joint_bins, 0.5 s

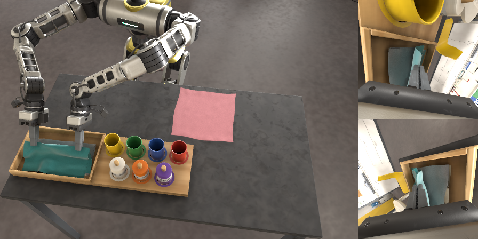R joints 81 39 -83 87 54 -55 -47, 642 -159 74, 68 17 -71, -69 -17 -70, 2. L joints 109 -1 -124 78 68 -63 14, 601 5 72, 69 16 -71, 69 17 71, 2. Torso joints 303. Base. Camera 952 533 1003, -53 -20 -82, -36 93 0

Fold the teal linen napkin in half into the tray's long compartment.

118 141 126 151 114 130 142 6 125 125 125 144 119 124 149 10 128 128 128 128
